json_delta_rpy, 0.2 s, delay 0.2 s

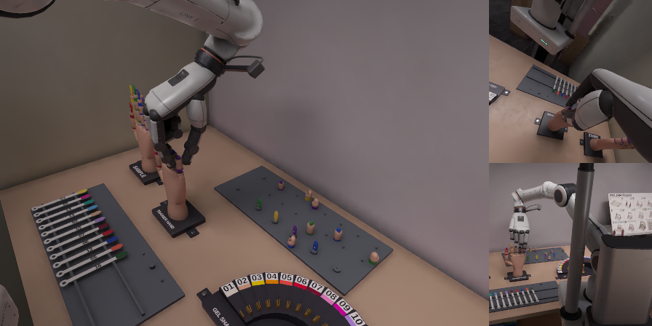R 478 365 192, -5 0 -100, -100 -8 5, 2, tips 22 50 176, 23 81 178, 9 64 89, -15 61 80, -31 59 72. Base. Camera 372 -213 548, 34 77 -54, 92 -40 2

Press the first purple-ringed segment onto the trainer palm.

{"arm": {"position": {"x": 0.1, "y": -0.1, "z": -3.5}, "grip": 0.00, "thumb": {"thumb_x": 0.2, "thumb_y": 2.4, "thumb_z": -0.9}, "index": {"index_x": 0.7, "index_y": -3.0, "index_z": -1.0}}}
